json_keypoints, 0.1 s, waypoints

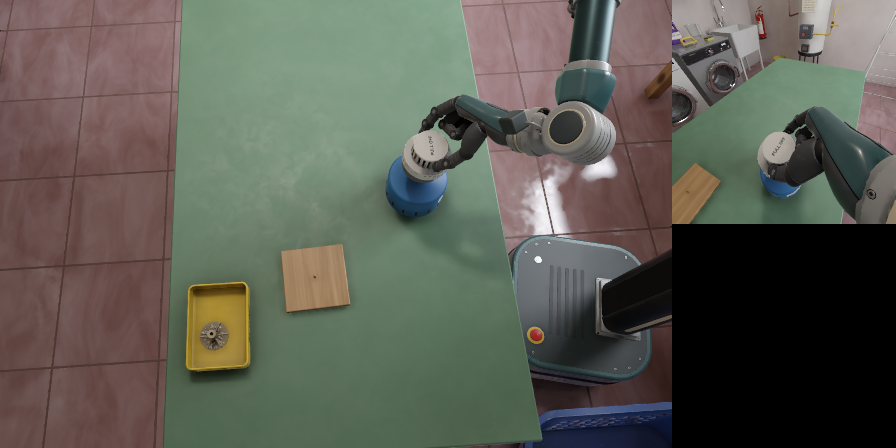R 550 4 168, 56 28 -78, 43 -90 -2, 32, tips 16 14 124, 16 78 125, 6 45 62, -10 43 56, -22 42 51. Base. Camera 635 431 915, 6 -35 -94, -99 -16 0
{"arm": {"points": [483.2, -29.8, 261.1, 539.3, 27.2, 168.1, 561.6, -19.6, 167.3], "thumb": [16.3, 14.5, 124.4], "index": [15.8, 77.5, 125.2], "middle": [6.4, 45.3, 62.3], "ring": [-10.2, 43.2, 55.9], "little": [-22.2, 42.1, 50.9]}, "base": [0.0, 0.0, 0.000]}

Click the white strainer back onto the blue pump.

{"arm": {"points": [483.2, -30.5, 255.0, 542.8, 20.0, 162.1, 558.5, -13.1, 161.5], "thumb": [18.0, 35.7, 120.4], "index": [17.4, 57.0, 121.3], "middle": [6.4, 44.3, 63.1], "ring": [-10.4, 42.6, 56.1], "little": [-21.8, 42.1, 50.9]}, "base": [-0.2, 0.1, 0.000]}
